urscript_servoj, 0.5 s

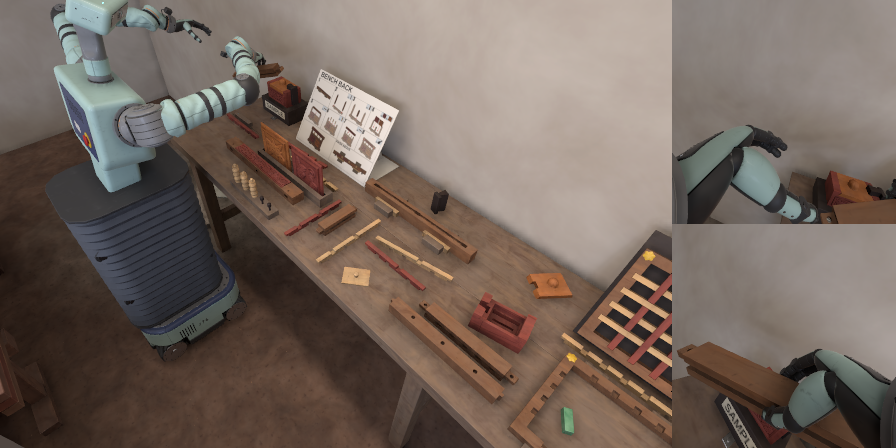R joints 97 26 -72 74 69 -62 81, 634 105 243, 15 24 -96, 92 31 23, 28, tips 14 19 104, 20 60 105, 5 60 105. L joints 45 108 -34 120 74 -31 121, 542 332 341, 47 -67 -57, -82 -57 0, 70, tips 13 2 105, 20 -81 105, 5 -81 105. Torso joints 214. Base. Camera -170 -1301 1001, 45 52 -72, 75 -66 0
servoj([1.7003, 0.4454, -1.2582, 1.2840, 1.2118, -1.0829, 1.4124]) # right
rq_move(165) # right
set_thumb([0.014, 0.019, 0.104]) # right
set_index([0.020, 0.060, 0.105]) # right
set_middle([0.005, 0.060, 0.105]) # right
servoj([0.7886, 1.8816, -0.5892, 2.0904, 1.2855, -0.5436, 2.1166]) # left
rq_move(32) # left
set_thumb([0.013, 0.002, 0.105]) # left
set_index([0.020, -0.081, 0.105]) # left
set_middle([0.005, -0.081, 0.105]) # left
set_torso([0.214])
set_base([0.000, 0.000, 0.0000])

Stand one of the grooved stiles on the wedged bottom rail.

servoj([1.7153, 0.6921, -1.2960, 1.5145, 1.1556, -0.9679, 0.9292]) # right
rq_move(213) # right
set_thumb([0.016, 0.039, 0.099]) # right
set_index([0.019, 0.050, 0.102]) # right
set_middle([0.005, 0.049, 0.101]) # right
servoj([0.7898, 1.8878, -0.5883, 2.0917, 1.2904, -0.5413, 2.1149]) # left
rq_move(33) # left
set_thumb([0.013, 0.003, 0.104]) # left
set_index([0.020, -0.080, 0.105]) # left
set_torso([0.213])
set_base([0.000, 0.000, -0.0002])
